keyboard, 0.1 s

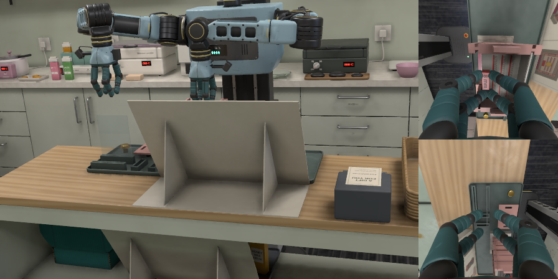R -325 322 1578, 0 100 0, 30 0 95, 16, tips 19 -16 131, 19 16 131, -19 16 131, -19 -17 131. L -42 381 1580, -1 100 2, -30 1 -95, 6, tips 19 7 130, 19 -15 131, -19 -6 130, -19 4 130. Base. Camera 555, -2 30 95, 100 7 0

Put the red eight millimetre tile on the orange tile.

R> f5 x1 L> x6 thumb 0 3 2 index 0 -4 5 middle 0 -3 4 ring 0 3 4
